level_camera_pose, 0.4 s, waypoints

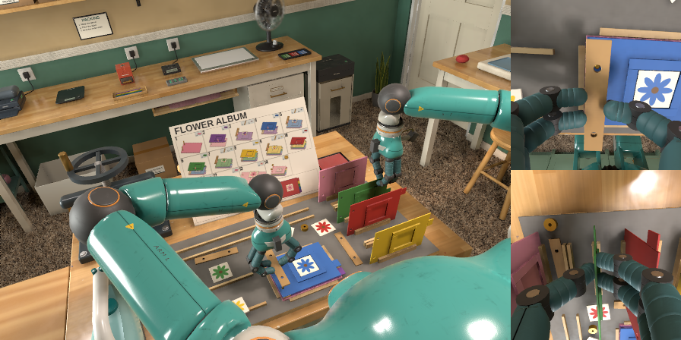R 280 629 780, -1 100 1, 34 1 -94, 0, tips 0 -7 144, 12 6 146, -12 6 146. L -19 692 559, 3 100 2, 94 -4 34, 14, tips 0 16 130, 12 -16 131, -12 -16 130. Base. Camera 1638, -6 59 81, 100 10 0
R570657445499600501534501406000t500500500i500500500m500500500 L495673390503600502594496534014t500500500i500500500m500500500 B500500500

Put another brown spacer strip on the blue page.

Rt500521488i500484492m500482490 L495675390503600502594496534012t500498499i500501500m500502500
